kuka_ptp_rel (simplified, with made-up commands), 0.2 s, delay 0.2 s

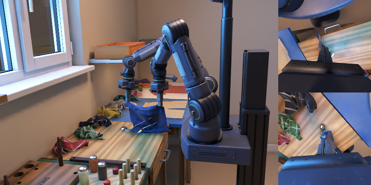R joints -11 32 7 91 -27 62 -108, 505 -134 948, 8 0 -100, -67 -74 -5, 2. L joints -45 31 8 107 -19 59 42, 301 -60 950, 0 0 -100, 37 93 0, 2. Torso joints 468. Base. Camera 41 1355 1353, 25 -94 -23, -97 -25 -4

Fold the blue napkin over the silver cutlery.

R: PTP_REL {A1 1.11, A2 -0.15, A3 -1.08, A4 3.08, A5 -1.37, A6 -4.38, A7 1.24}
R: GRIP(5.6)
L: PTP_REL {A1 -0.78, A2 2.86, A3 -0.32, A4 -0.60, A5 -0.53, A6 -2.07, A7 1.26}
L: GRIP(0.4)
